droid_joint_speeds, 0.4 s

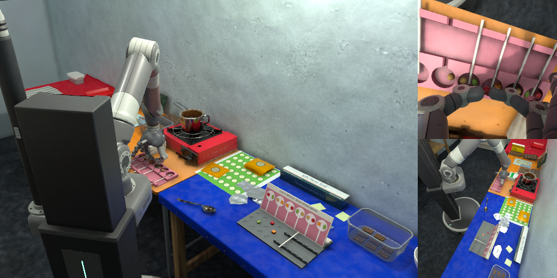R joints 8 45 15 104 -24 37 -58, 607 61 32, 3 6 -100, 43 90 7, 7, tips 0 -17 157, 30 113 166, 0 13 160, -30 113 166. Torso joints 630. Base. Camera -798 -481 917, 87 17 -46, 18 -98 -1

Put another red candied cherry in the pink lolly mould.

[-0.01, 0.04, -0.01, 0.00, 0.00, -0.04, 0.02, 0.98, 0.000, 0.000, 0.000, 0.000, 0.000, 0.000, 0.000, 0.000, 0.000, 0.000, 0.000, 0.000, 0.000, 0.000, 0.000, 0.000]
